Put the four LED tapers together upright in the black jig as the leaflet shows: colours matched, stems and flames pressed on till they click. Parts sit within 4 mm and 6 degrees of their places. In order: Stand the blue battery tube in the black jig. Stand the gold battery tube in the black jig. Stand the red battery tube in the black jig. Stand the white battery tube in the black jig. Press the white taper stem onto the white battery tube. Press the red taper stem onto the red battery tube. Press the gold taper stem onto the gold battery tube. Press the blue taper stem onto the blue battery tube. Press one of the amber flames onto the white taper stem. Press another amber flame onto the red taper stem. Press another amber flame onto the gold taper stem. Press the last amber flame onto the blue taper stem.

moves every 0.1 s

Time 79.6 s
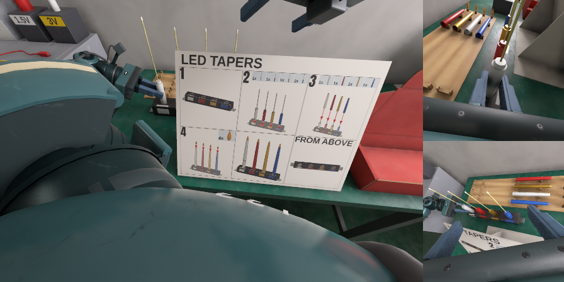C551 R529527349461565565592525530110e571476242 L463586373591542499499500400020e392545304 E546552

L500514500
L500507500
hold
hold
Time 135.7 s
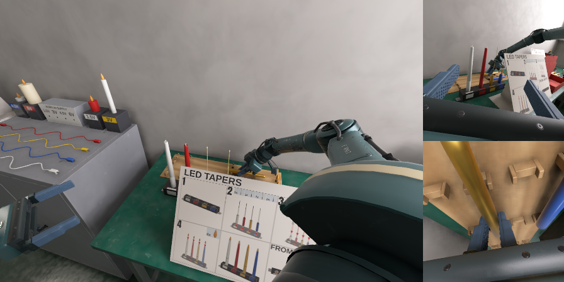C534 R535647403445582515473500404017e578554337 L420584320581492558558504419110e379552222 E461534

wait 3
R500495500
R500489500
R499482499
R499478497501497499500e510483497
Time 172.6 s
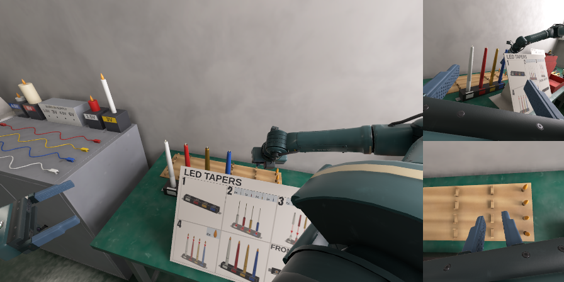C534 R555616385510585551599496487028e605539316 L420584320581492558558504419110e379552223 E461534

R513502501500527500500
R512502501500527500500
R512502500501527500500
R511502499501526500500
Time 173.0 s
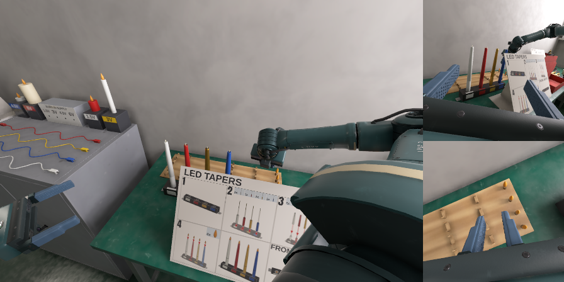C534 R560617385529585544587496450028e601540321 L420584320581492558558504419110e379552223 E461534

R510502499501526499500
R509503499502526499500
R508504498502526498500e485502515
R508504497502526498500e484500516
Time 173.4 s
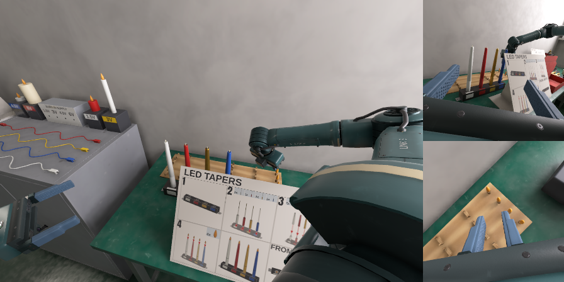C534 R564619384545583532562497421028e595542327 L420584320581492558558504419110e379552223 E461534

R506504497502526498500
R506505496502526497500
R505506495502526497500
R504506494501526497500
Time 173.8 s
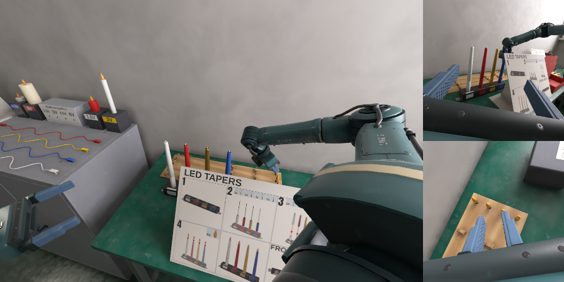C534 R566620383557580518532498405028e588543333 L420585320581492558558504419110e380552223 E461534

R502506494501526496500
R501507493501526496500
R500509493501525495500
R500511491500525495500
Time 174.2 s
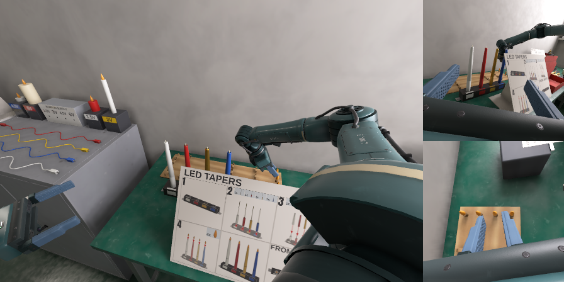C534 R567624380564576493490499400028e580546338 L420585320581492558558504419110e380552223 E461534

R498513490499524495500e478508510
R496515489499520495500
R495515489499516495500
R496514490499510497500
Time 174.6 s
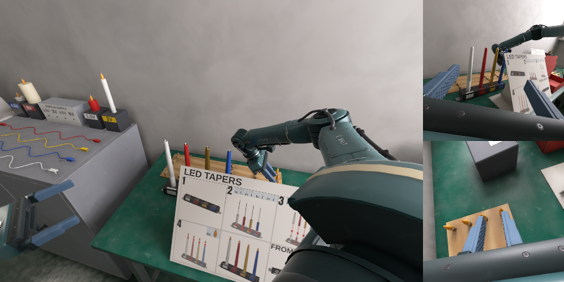C534 R566629376565571473461500408028e571550341 L420584320581492558558504419110e379551222 E461534

R497511493500505499500
R498507496
hold
hold
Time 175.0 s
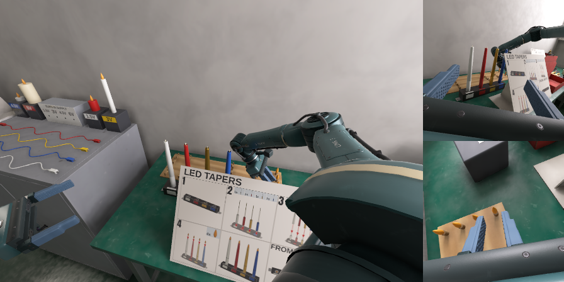C534 R565632374564570470457501410028e569551342 L420584320581492558558504419110e379551222 E461534

hold
R502502499
R505505497
R509510495
R513514494499500500500
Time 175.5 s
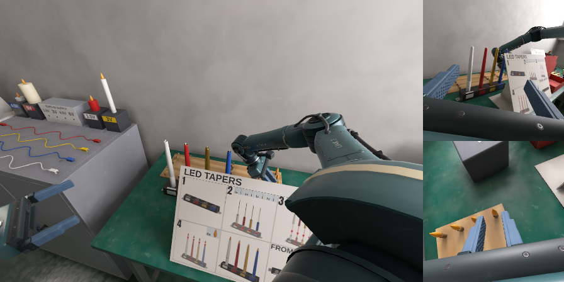C534 R567634372564570470457501410028e570552341 L420584320581492558558504419110e379551222 E461534

R514515494
R513515494
R510511495
R507507496
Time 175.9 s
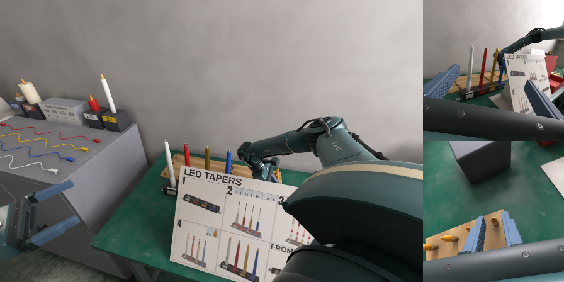C534 R572640370564570469457500410028e572554340 L420584320581492558558504419110e379551222 E461534

R503503499
hold
hold
R500500500500500500472
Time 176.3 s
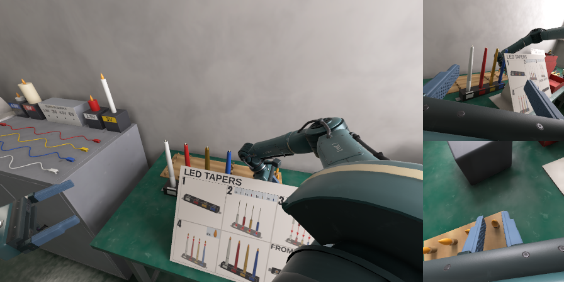C534 R573641370564570469457500410028e572554340 L420584320581492558558504419110e379551222 E461534

hold
hold
hold
hold
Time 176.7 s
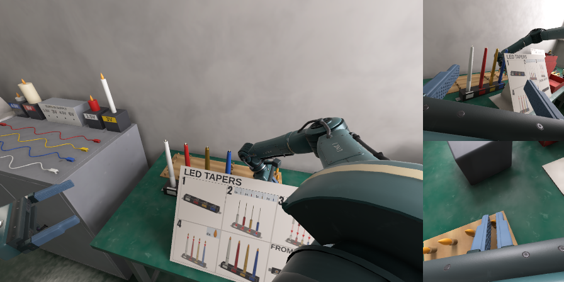C534 R573641370564570469457500410010e572554340 L420584320581492558558504419110e379551222 E461534

hold
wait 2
R500495500
R500490500
R498486502
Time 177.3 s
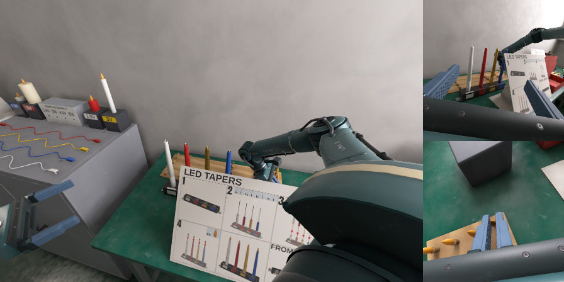C534 R573638370564570469457500410010e573553340 L420584320581492558558504419110e379551222 E461534

R494484505500498501500
R485483513501495503500
R475483522501492504500
R465483528500488505500
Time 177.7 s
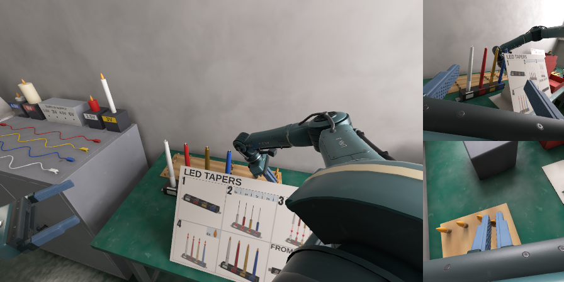C534 R565631376563573475465499406010e572551341 L420584320581492558558504419110e379551223 E461534

R459483530500485506500
R456482529500484506500
R454481527500483506500
R453480524500483506500e472490509
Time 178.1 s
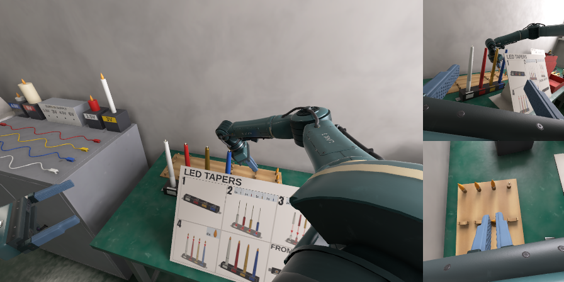C534 R547624388561579490488496401010e562549345 L420584320581492558558504419110e379551222 E461534

R453478521500484505500
R453477518499484504500
R452476515499484503500
R452474512499484503500
